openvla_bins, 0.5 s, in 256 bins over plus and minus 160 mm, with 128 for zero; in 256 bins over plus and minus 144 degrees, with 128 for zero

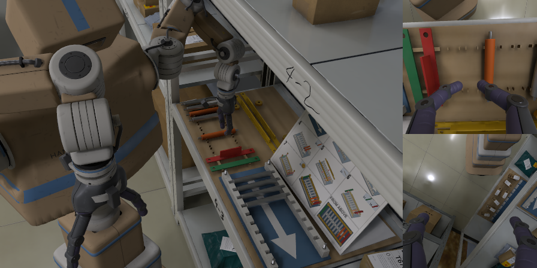R -154 169 725, -1 77 64, 67 -47 57, 126, tips 0 -74 146, 0 74 147. L 83 -19 1544, 0 77 63, -32 -60 73, 22, tips 0 20 146, 0 -19 146. Base. Camera 1046, 0 -77 -64

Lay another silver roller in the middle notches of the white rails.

128 128 128 128 128 128 255 128 128 128 128 128 128 95 77 197 128 128 128 45 128 128 128 128 128 128 128 128 128
